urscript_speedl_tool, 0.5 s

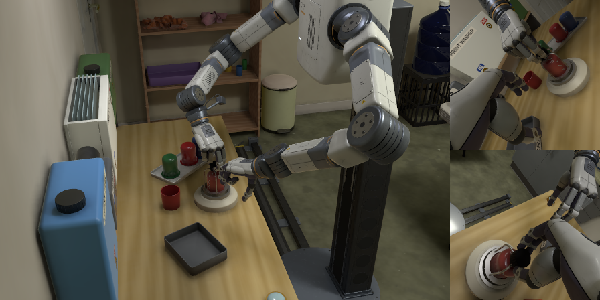R -48 853 1359, -1 100 0, 56 1 -83, 24, tips 15 25 124, 24 65 126, 6 63 125, -10 41 58, -22 41 53. L 15 839 1205, -31 95 11, 67 30 -68, 67, tips 15 -6 124, 24 -88 125, 6 -87 126, -10 -40 66, -22 -39 60. Base. Camera 1754, -1 51 86, 100 2 0

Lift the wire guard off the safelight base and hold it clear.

speedl(in_tool([-0.001, -0.001, -0.001, -0.01, -0.01, -1.93]), a=5) # right
rq_move(230) # right
set_thumb([0.000, 0.000, 0.000]) # right
set_index([0.000, 0.000, 0.000]) # right
set_middle([0.000, 0.000, 0.000]) # right
set_ring([-0.002, 0.003, -0.002]) # right
set_little([-0.001, 0.002, -0.004]) # right
speedl(in_tool([0.000, 0.000, 0.000, 0.00, 0.00, 0.00]), a=5) # left
rq_move(76) # left
set_thumb([0.000, 0.000, 0.000]) # left
set_index([0.000, 0.000, 0.000]) # left
set_middle([0.000, 0.000, 0.000]) # left
set_ring([0.000, 0.000, 0.000]) # left
set_little([0.000, 0.000, 0.000]) # left
set_base([0.000, 0.000, 0.000])
